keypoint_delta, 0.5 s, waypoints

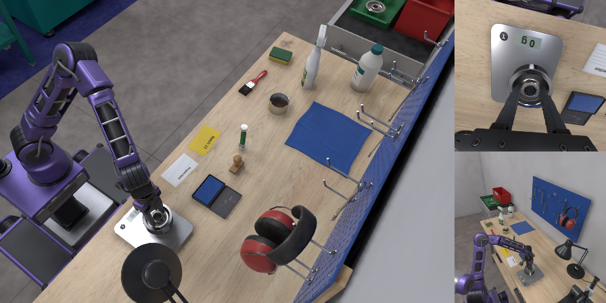R -191 1095 453, 12 99 -6, 48 0 88, 38. Camera 1174, 3 84 54, 100 -3 0

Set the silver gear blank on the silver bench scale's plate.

R493519475505499506497499488
